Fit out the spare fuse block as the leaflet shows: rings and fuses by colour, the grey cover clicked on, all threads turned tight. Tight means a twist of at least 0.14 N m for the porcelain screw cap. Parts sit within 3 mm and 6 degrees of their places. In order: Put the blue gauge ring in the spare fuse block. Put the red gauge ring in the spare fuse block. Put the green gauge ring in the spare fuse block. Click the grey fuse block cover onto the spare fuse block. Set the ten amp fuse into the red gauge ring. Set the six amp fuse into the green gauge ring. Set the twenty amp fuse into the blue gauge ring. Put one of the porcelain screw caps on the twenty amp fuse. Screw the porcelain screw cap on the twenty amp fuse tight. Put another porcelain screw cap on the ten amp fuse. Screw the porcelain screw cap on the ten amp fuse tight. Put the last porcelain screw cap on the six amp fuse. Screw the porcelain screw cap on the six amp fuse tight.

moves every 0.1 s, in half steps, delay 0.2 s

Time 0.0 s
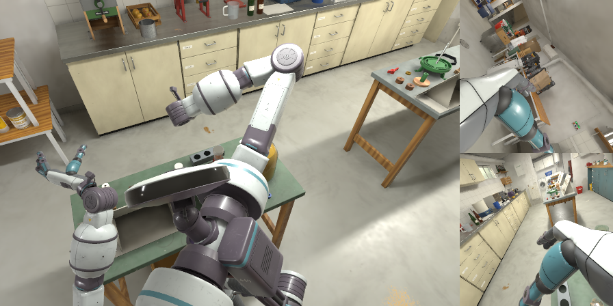C547 R465705516476565572595500532119t521486652i530630654m506630655e553632484 L349689426470489595595500531119t521513652i530370654m506370654e382776303

hold
B499499500
B495497500
B490494499
B485490499
B480487499
B475483499
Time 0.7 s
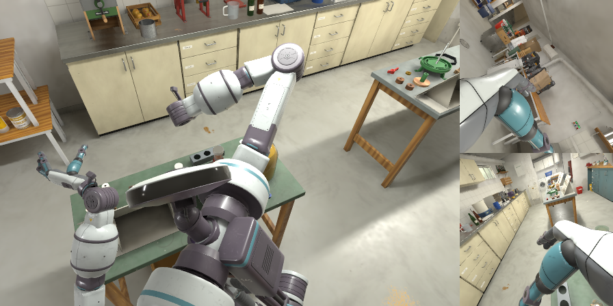C547 R468705516476565572595500532119t521486652i530630654m506630655e557632484 L351690427470489595595500531119t521513652i530370654m506370654e386776304

B470480498
B465478498
B461475498
B457472498
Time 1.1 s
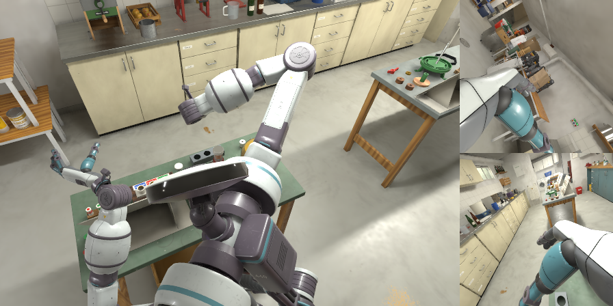C547 R479705519476565572595500531119t521486652i530630654m506630655e567632487 L362690430470489595595500530119t521513652i530370654m506370654e395776307

B454470498
B450468498
B447466497
B444464497
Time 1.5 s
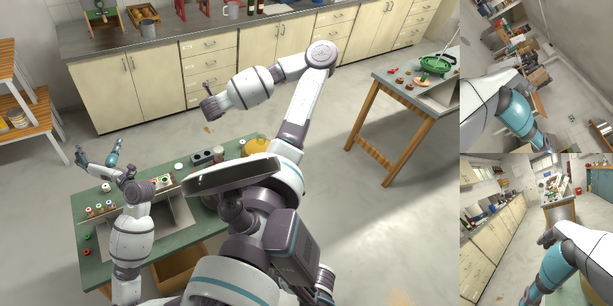C547 R503705525477565572595500531119t521486652i530630654m506630655e594632492 L386689436471489595596500530119t521513652i530370654m506370654e421776313

B442462497
B440461497
B438460497
B437459496
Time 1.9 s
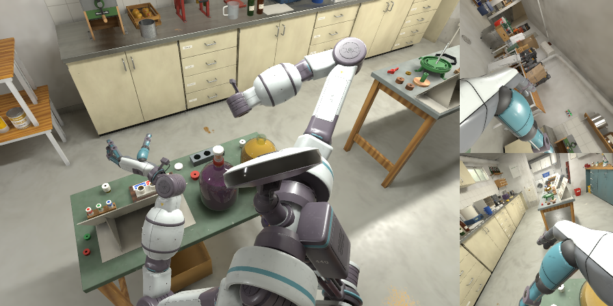C547 R528705530477565573595500530119t521486652i530630654m506630655e615632497 L410689443471489595596500529119t521513652i530370654m506370654e441776319

B436459496
B435458497
B435458497
B436459497
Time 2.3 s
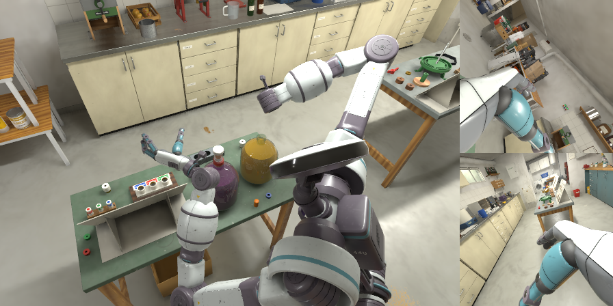C547 R560705537478565573596500529119t521486652i530630654m506630655e647632503 L441689451472489595596501528119t521513652i530370654m506370654e471776327

B437460496
B438460497
B440461497
B442462497
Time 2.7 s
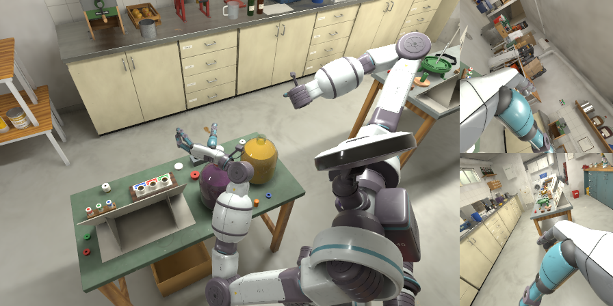C547 R592705544479565573596500528119t521486652i530630654m506630655e679632509 L473689459473489596596501527119t521513652i530370654m506370654e501776334

B444464497
B447466497
B450468497
B454470498
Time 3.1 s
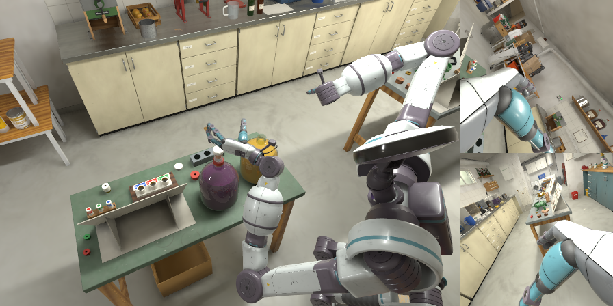C547 R626706551479565573596500527119t521486652i530630654m506630655e715632515 L505689467474489596596501526119t521513652i530370654m506370654e535776343

B458472498
B462475498
B466478498
B470481499
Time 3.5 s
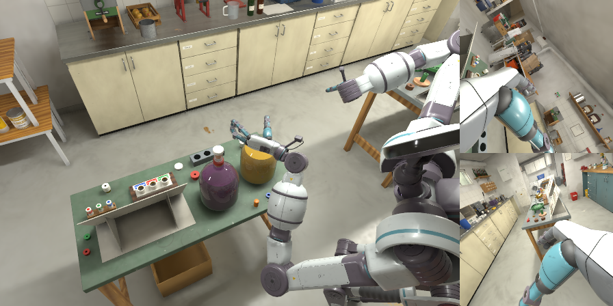C547 R646705555480565573596500527119t521486652i530630654m506630655e732632518 L525689471474489596597501526119t521513652i530370654m506370654e552776346

B475484499
B480487499
B485490499
B490494499
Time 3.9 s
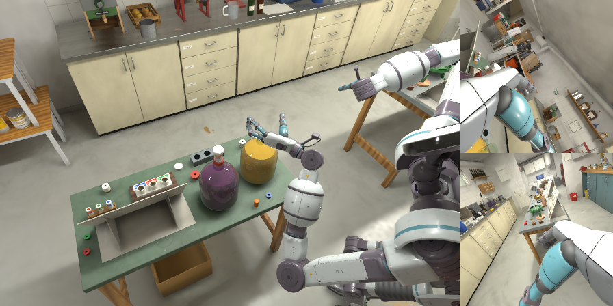C547 R662705558480565573596500526119t521486652i530630654m506630655e747632521 L540689475475489596597501525119t521513652i530370654m506370654e566776350

hold
hold
hold
hold
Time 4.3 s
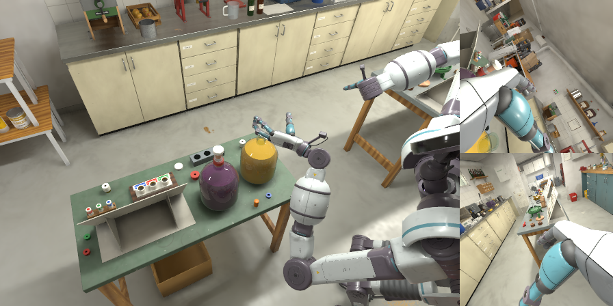C547 R668705559480565573597500526119t521486652i530630654m506630655e753632521 L546689476475489596597501525119t521513652i530370654m506370654e572776351

hold
hold
hold
hold
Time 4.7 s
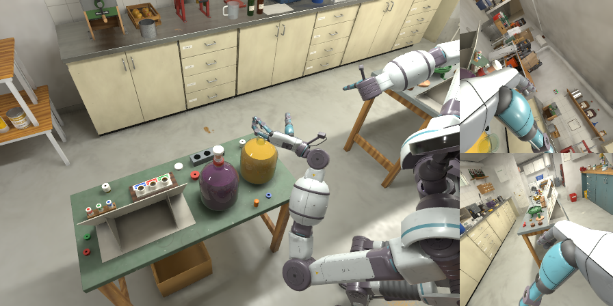C547 R667705559480565574597500526119t521486652i530630654m506630655e752632521 L545689476475489596597500525119t521513652i530370654m506370654e571776351

hold
R500496500e496484493 L500494500e522514516
R500486500e490458484 L502484500e556534541
R502474500e489438476 L502474500e578536557
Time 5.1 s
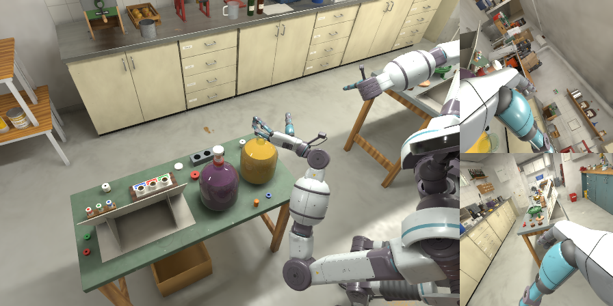C547 R667705559480565574597500526119t521486652i530630654m506630655e753632521 L545689476475489596597500525119t521513652i530370654m506370654e571776351

R502464500e489428476 L502464500e585522559
R500454498e491424475 L502454500e583506560
R500444498e492422473 L502444500e580494565
R500444500500500502500e496426474 L500444500e570484560
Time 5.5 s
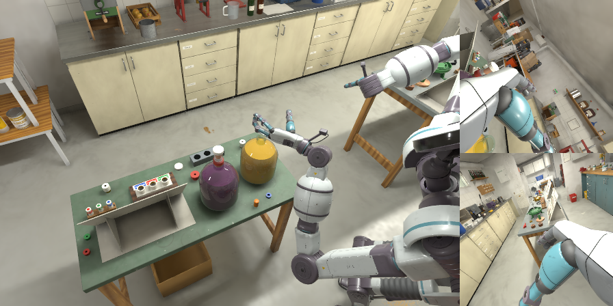C547 R667701559480565574597500526119t521486652i530630654m506630655e751621517 L545684476476489596597501525119t521514652i530370654m506370654e584781361

R500450500e496434482 L500448500502498502500e559476546
R500456500e495442489 L500454500e550472534
R500456500e498444490 L500456500e546470531
R500456500e498446492 L502456500500500500500e543466527
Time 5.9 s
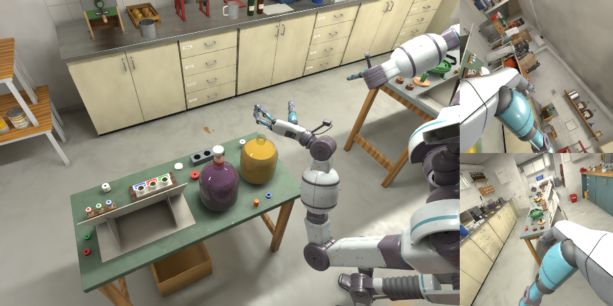C547 R667689559480564574597501526119t521486652i530630654m506630655e749606513 L546673476476489596597501525119t521514652i530370654m506370654e598778372

R500454500e498446492 L502454500e543462527
R500452500e498446492 L502452500e541460528
R500454500e499448494 L500454500e540460524
R502458500e498450498 L500456500500500502500e539460518
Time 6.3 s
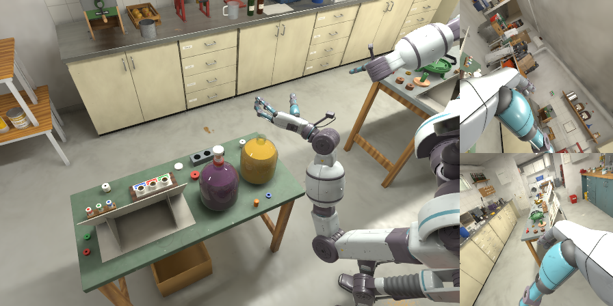C547 R667679559480564574597501526119t521486652i530630654m506630655e748592510 L546662476476488596597501525119t521514652i530370654m506370654e608769380

R502458500e498448498 L500456500e539456518
R500454500500500502500e499446496 L502452500e539454520
R500454498e497446497 L502452500e539452520
R502456498e498448498 L502456500e541452518
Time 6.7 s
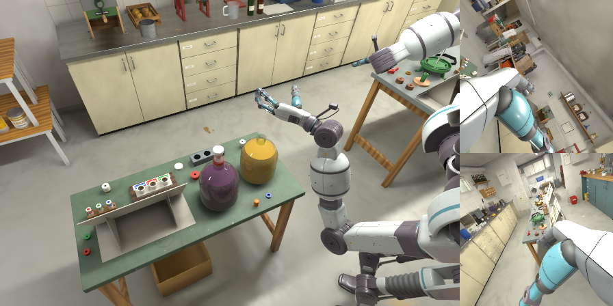C547 R668671559480564574597501526119t521486652i530630654m506630655e748584510 L546654476476488596597502525119t521514652i530370654m506370654e614762383

R502454500e498448500 L500456500e543450517
R500456500e497448503 L500456500e545448517
R500458500e495448503 L500458500e549446516
R500460500e493448504 L500462500e553446519
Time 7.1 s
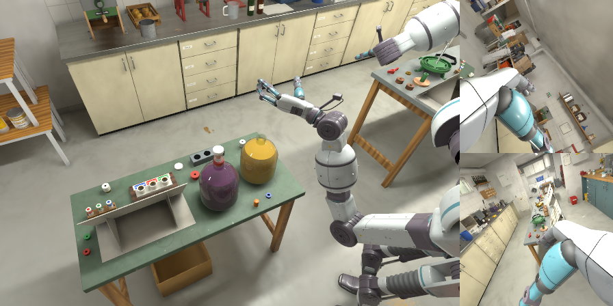C547 R668662558479564574597502526119t521486652i530630654m506630655e747573510 L546644476476488596597502525119t521514652i530370654m506370654e622752386

R498464500e491450504 L498468500e557446518
R498474500500498498500e486456509 L498480500500500498500e560450512
R496488501497498497500e483468506 L496496501e557464516
R497498503e484482501 L495506503499498496500e548482524
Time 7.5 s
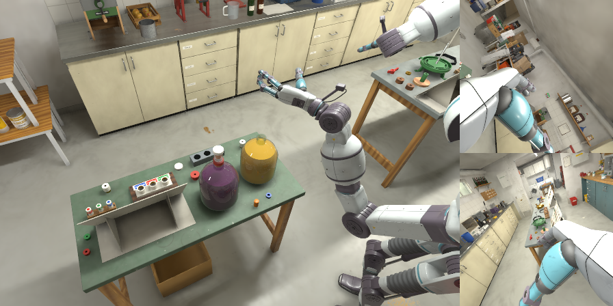C547 R668653558479564574597501525119t521486652i530630654m506630655e746562510 L546635476476488596597502525119t521514652i530370654m506370654e632741390

R496506501 L495514503e529496520
R498498500500500500500 L498498502e507498513
Le499498504
hold
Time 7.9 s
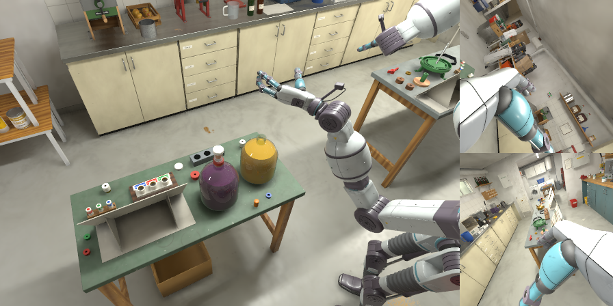C547 R667653559480565573597500526119t521486652i530630654m506630655e742558511 L545637476475489596597500525119t521514652i530370654m506370654e642736393

hold
Li499500500m500506500
Li496500500m500535495
Li494500499m501565470
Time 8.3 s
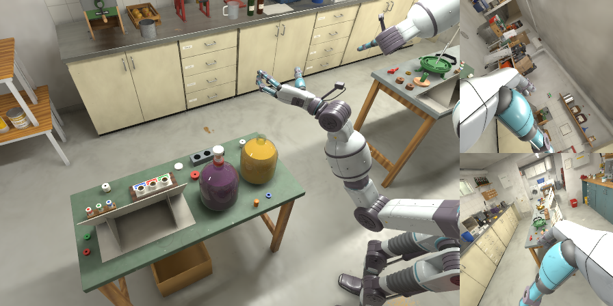C547 R667652558480565573597500526119t521486652i530630654m506630655e742558511 L545636476475489596597500525119t521514652i530370654m506370654e642736393

Li493500499m502561449
Lm503534449
Lm502510470
Lm501502490
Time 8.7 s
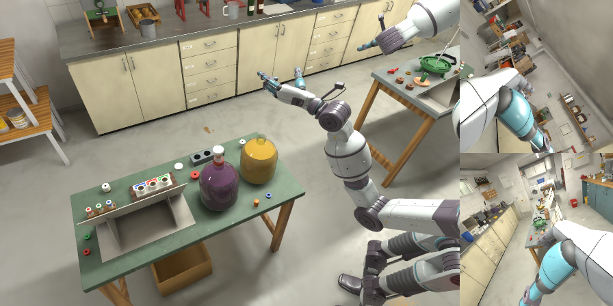C547 R667652559480565573597500526119t521486652i530630654m506630655e742558511 L545636476475489596597500525090t521514652i524371653m507435623e642736394

Lm500501497
hold
hold
hold
hold
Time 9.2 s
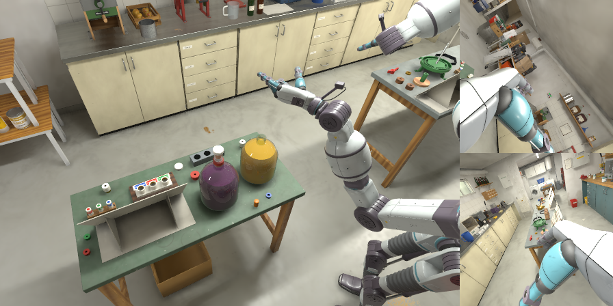C547 R667652559480565573597500526119t521486652i530630654m506630655e742558511 L545636476475489596597500525085t521514652i521371653m508446593e641736394

hold
R500500500
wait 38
R498502500500500502500
R496506501501502506500
R494510501502502508500
R490512502503502512500
R488514503501502514500
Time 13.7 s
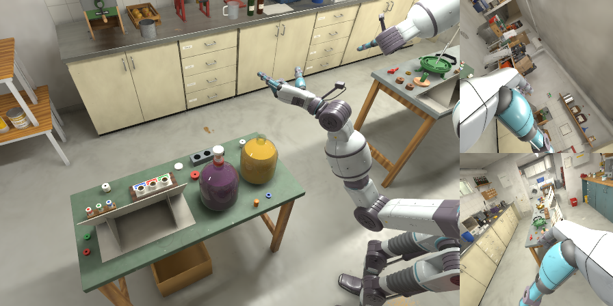C547 R667652559480564574597501526119t521486652i530630654m506630655e742558512 L545636476475489596597500525085t521514652i521371653m508446593e641736394

R486518501502504518500
R486522501502504520500
R484526501503506522500
R482528500504508526500
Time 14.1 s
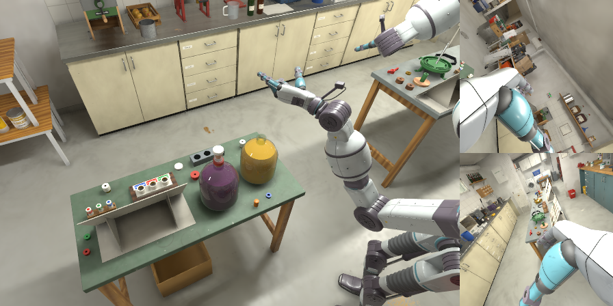C547 R664655559475561575597511524119t521486652i530630654m506630655e743561514 L545636476475489596597500525085t521514652i521371653m508446593e641736394

R480530500502508530500
R477534499501508533500
R477536499501510534500
R477538497502514536500
